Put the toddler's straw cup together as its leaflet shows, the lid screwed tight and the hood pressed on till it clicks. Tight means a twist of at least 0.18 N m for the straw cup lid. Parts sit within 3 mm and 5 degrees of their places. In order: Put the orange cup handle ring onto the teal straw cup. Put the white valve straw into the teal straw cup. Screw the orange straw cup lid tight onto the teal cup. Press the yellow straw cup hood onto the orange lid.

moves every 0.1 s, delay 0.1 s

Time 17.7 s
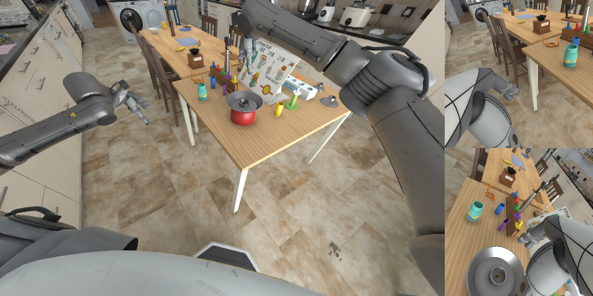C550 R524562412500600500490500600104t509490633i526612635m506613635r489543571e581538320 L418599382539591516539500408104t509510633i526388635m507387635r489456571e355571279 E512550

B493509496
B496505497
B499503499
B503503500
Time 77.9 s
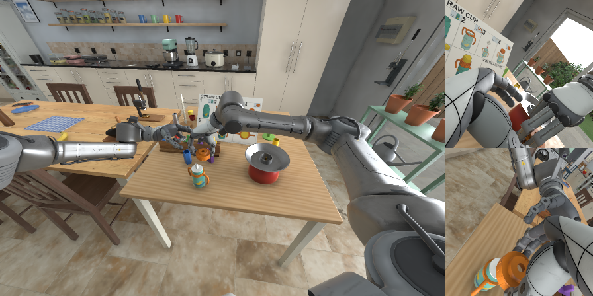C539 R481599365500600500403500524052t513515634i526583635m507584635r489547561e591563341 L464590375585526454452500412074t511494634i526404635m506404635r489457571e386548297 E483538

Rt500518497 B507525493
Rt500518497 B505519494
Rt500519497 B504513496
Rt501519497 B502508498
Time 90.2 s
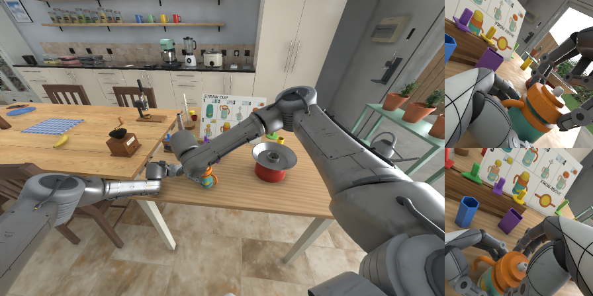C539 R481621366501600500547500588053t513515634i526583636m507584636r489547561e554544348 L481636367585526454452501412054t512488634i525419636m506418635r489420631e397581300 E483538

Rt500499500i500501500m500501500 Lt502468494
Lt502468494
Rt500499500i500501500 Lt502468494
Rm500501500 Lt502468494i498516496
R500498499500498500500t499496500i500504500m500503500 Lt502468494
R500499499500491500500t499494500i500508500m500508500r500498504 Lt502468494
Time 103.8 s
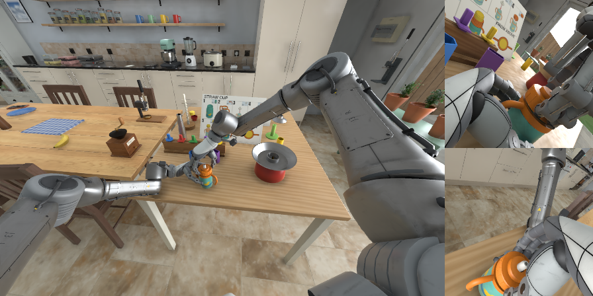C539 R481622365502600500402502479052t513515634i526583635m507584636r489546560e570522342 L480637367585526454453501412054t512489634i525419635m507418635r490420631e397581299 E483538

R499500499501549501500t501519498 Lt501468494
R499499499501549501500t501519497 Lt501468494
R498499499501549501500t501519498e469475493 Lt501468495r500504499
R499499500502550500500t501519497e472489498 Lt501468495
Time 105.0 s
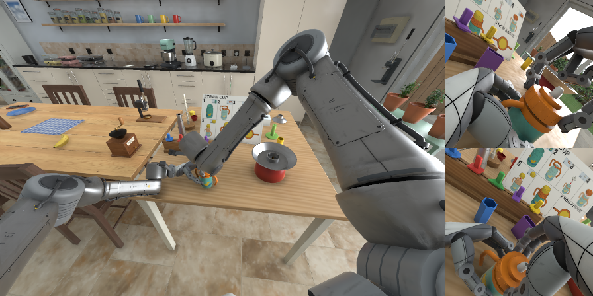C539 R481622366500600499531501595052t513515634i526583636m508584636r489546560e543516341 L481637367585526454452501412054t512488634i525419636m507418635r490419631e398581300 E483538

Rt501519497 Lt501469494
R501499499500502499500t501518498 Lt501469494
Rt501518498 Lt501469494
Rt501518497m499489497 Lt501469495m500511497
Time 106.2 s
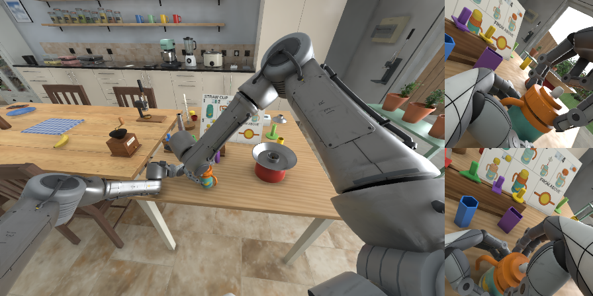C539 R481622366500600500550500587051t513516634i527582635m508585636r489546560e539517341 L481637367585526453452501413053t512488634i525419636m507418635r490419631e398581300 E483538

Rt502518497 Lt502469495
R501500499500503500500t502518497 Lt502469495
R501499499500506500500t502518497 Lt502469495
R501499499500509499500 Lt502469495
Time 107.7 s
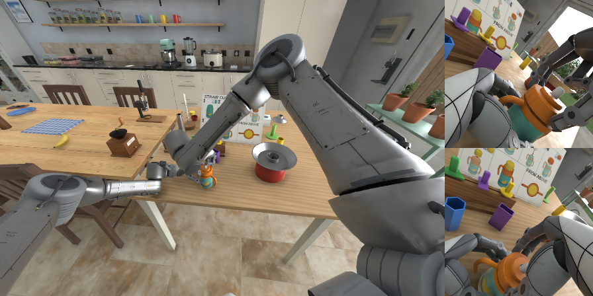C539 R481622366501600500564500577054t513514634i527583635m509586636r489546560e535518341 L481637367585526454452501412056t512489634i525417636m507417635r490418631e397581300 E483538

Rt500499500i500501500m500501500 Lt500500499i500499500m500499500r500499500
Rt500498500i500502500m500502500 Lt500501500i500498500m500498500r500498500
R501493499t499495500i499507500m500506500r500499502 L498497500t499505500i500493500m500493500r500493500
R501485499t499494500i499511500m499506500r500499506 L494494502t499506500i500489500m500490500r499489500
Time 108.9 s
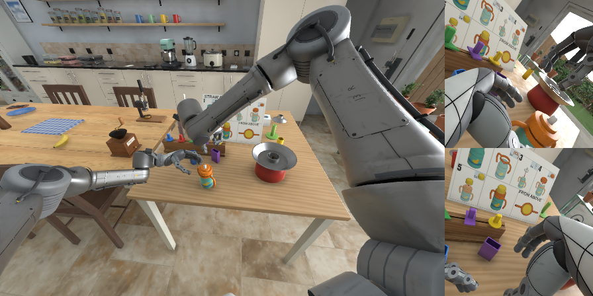C539 R490601386493600503561501579059t513514634i525589635m507589635r489544571e554507338 L467620373585526455453501412072t511493634i525405636m507406635r489405631e390568298 E483538

R520479541504497504500t500499500 L493451494e487465496
R520480541504497504500 L493451494
R520480542504497505500 L494454494
R520479543504497505500 L495458494
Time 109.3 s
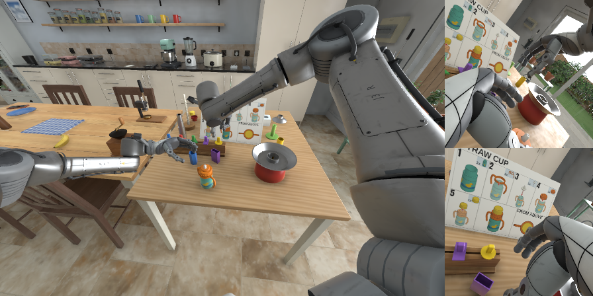C539 R498592405487599508557501582059t512513634i525588636m507588635r489544572e564509338 L463600371585526455453501412072t511493634i525405636m507406635r489405631e383552295 E483538

R519479542504498505500e510506501 L496468496
R519479541504498505500e507506501 L497478497
R519479542504497505500e506509503 L498489498
R519480542504497505500e503511504
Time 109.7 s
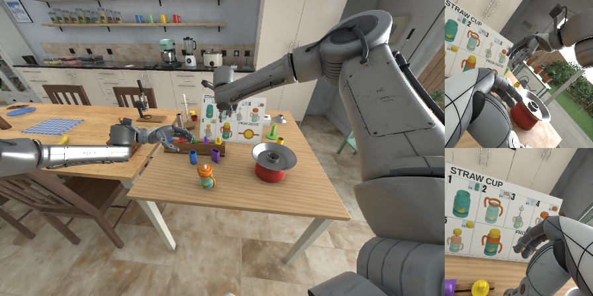C539 R506583424479597511554502584059t512513634i525588636m507588635r489544572e569510338 L462587370585526455453501412072t511493634i525405636m507406635r489405631e380545293 E483538

R519479542505498505500e499512505
R519479541504498505500e495515507
R518480539504497504500e491516508 L500499498
R516482536504498504500e486517509
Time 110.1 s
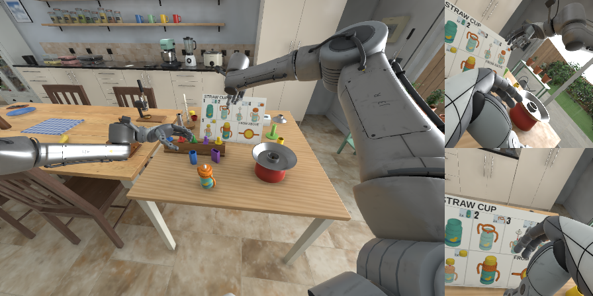C539 R514573443472595515550502587059t512513634i525588636m507588635r489544572e568515340 L462587369585526455453501412072t511493634i525405636m507406635r489405631e380545293 E483538

R512485528504499504500
R508490518503499502500
R504495509502499501500
hold
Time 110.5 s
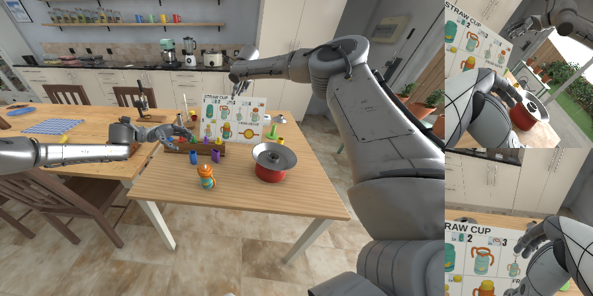C539 R519568455468593517548500588059t512513634i525588636m507588635r489544572e565519342 L461587369585526455453501412072t511493634i525405636m507406635r489405631e380545292 E483538

hold
hold
hold
hold
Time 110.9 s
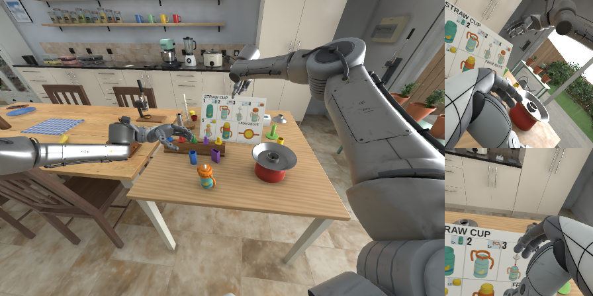C539 R519568455467593518548500588059t512513634i525588636m507588635r489544572e565519342 L461587369585525455453501412072t511493634i525405636m507406635r489405631e380545293 E483538

R499499497
hold
hold
hold
B499498501
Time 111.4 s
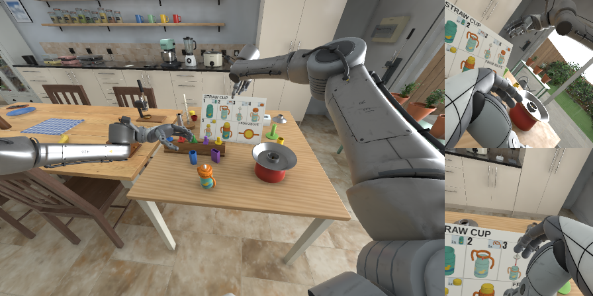C539 R519568455467593518548500588059t512513634i525588636m507588635r489544572e565519342 L461587369585525455453501412072t511493634i525405636m507406635r489405631e380545293 E483538

B498493502
B497487504
B495482506
B494476507
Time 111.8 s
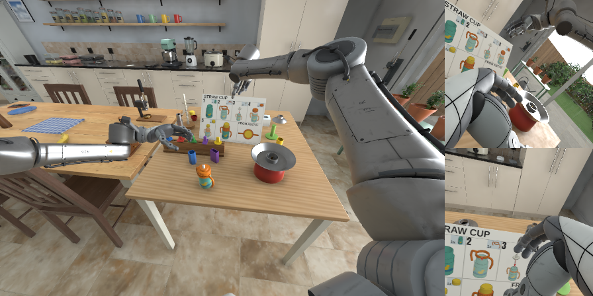C539 R519568455467593518548500588059t512513634i525588636m507588635r489544572e566519342 L462587369585525455453501412072t511493634i525405636m507406635r489405631e381545292 E483538

B493470509
B491465511
B490461513
B489456514
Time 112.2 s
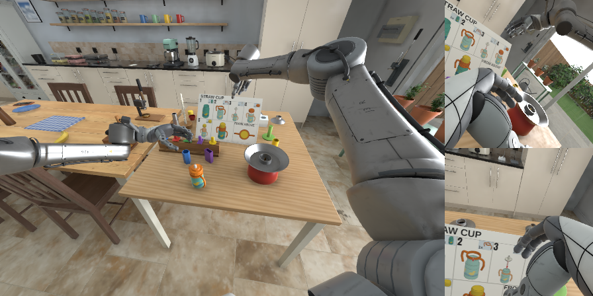C539 R519568455467593518548500588059t512513634i525588636m507588635r489544572e566519342 L462587369585525455453501412072t511493634i525405636m507406635r489405631e380545293 E483538

B488451515
B487447516
B486444518
B485440519
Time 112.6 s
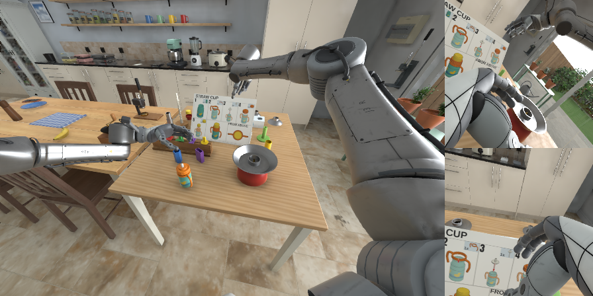C539 R519568455467593518548500588059t512513634i525588636m507588635r489544572e566519342 L462587369585525455453501412072t511493634i525405636m507406635r489405631e380545293 E483538

B484437519
B484435520
B484433521
B483431522
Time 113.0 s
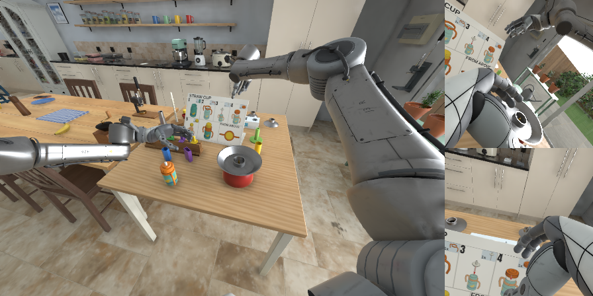C539 R519568455467593518548500588059t512513634i525588636m507588635r489544572e566519342 L462587369585525455453501412072t511493634i525405636m507406635r489405631e380545293 E483538

B483430522
B483430522
B483429522
B483430522
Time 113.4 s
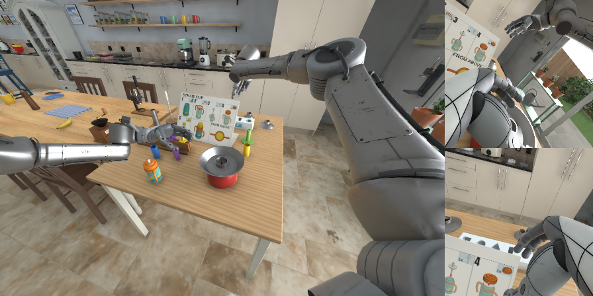C539 R519568455467593518548500588059t512513634i525588636m507588635r489544572e565519342 L462587369585525455453501412072t511493634i525405636m507406635r489405631e380545293 E483538

B483431522
B483432521
B484434521
B485437520
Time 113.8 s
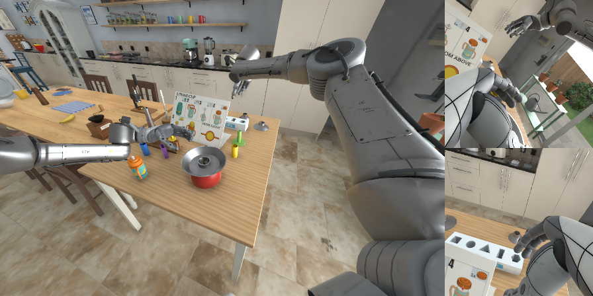C539 R519568455467593518548500588059t512513634i525588636m507588635r489544572e565519342 L461587369585526455453501412072t511493634i525405636m507406635r489405631e380545293 E483538

B485439519
B485442518
B486446517
B488449516
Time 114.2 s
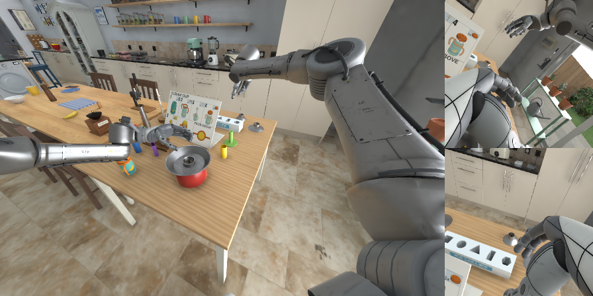C539 R519568455467593518548500588059t512513634i525588636m507588635r489544572e565519342 L461587369585526455453501412072t511493634i525405636m507406635r489405631e380545293 E483538

B489453514
B489458513
B491464512
B492469510
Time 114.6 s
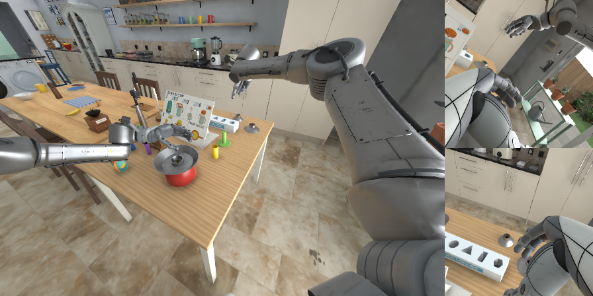C539 R519569455467593518548500588059t512513634i525588636m507588635r489544572e564519342 L461587369585526455453501412072t511493634i525405636m507406635r489405631e379545293 E483538

B493474508
B495479506
B496485505
B497491503
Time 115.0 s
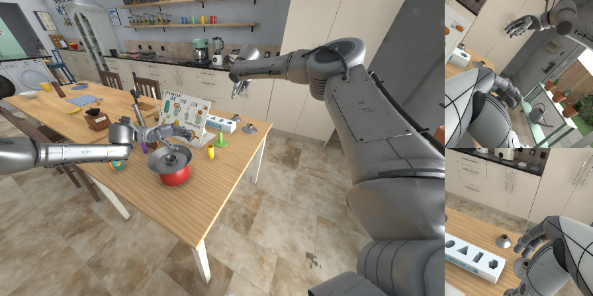C539 R519569455467593518548500588059t513513634i525588636m507588635r489544572e565519342 L461587369585526455453501412072t511493634i525405636m507406635r489405631e380545292 E483538

hold
B500497501
B501494503
B501490506
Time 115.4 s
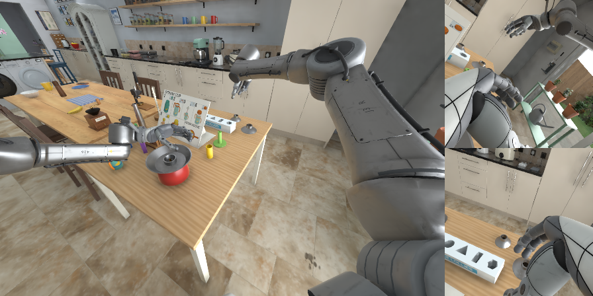C539 R519568455467593518548500588059t512513634i525588636m507588635r489544572e566519342 L462587370585525455453501412072t511493634i525405636m507406635r489405631e381546293 E483538

B501486507
B502481509
B502477512
B502473514
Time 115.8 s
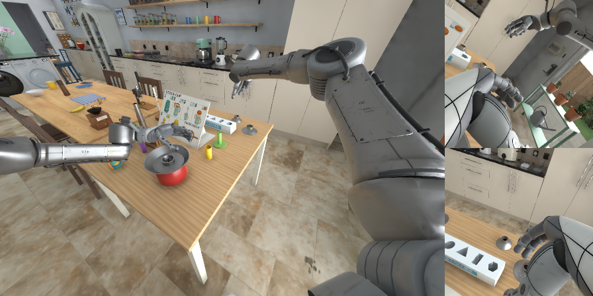C539 R519568455467593518548500588059t512513634i525588636m507588635r489544572e566519342 L462587369585525455453501412072t511493634i525405636m507406635r489405631e380545293 E483538

B502469515
B503466517
B504462519
B504458521
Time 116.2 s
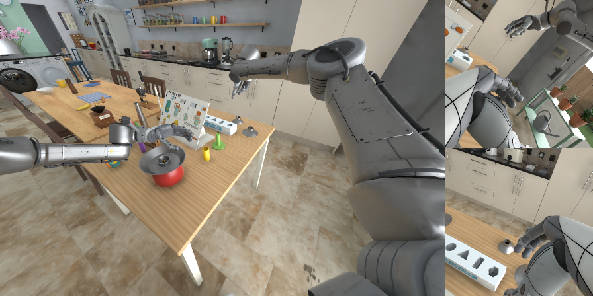C539 R519568455467593518548500588059t512513634i525588636m507588635r489544572e566519342 L462587369585525455453501412072t511493634i525405636m507406635r489405631e381545293 E483538

B504455523
B504451524
B505448526
B505445528
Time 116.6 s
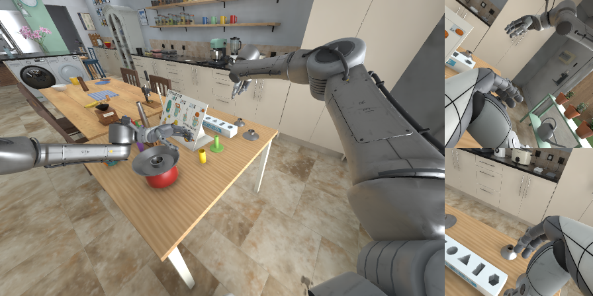C539 R519568455467593518548500588059t512513634i525588636m507588635r489544572e565519342 L462587369585525455453501412072t511493634i525405636m507406635r489405631e380545293 E483538

B505442529
B506440530
B507438531
B506435533
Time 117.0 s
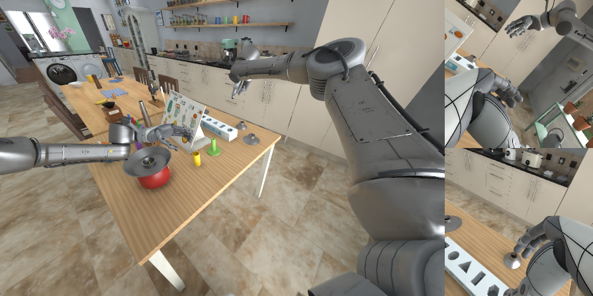C539 R519568455467593518548500588059t512513634i525588636m507588635r489544572e565519342 L461587370585525455453501412072t511493634i525405636m507406635r489405631e380545293 E483538

B506433534
B507431534
B507430535
B507429536
